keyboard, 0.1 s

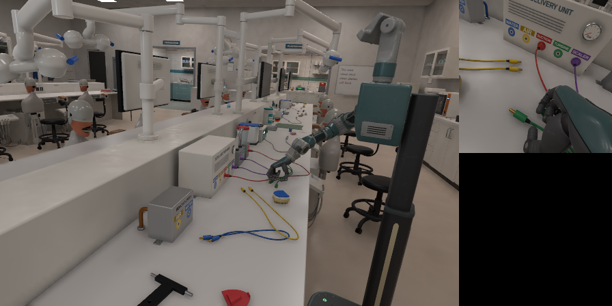R 271 508 1311, -4 94 -34, -99 1 14, 14, tips 18 27 106, 17 67 107, 6 43 74, -10 41 66, -22 39 60. Base. Camera 1385, 2 27 96, 100 -6 0

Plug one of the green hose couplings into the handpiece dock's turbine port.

> a1 f8 s2 i1
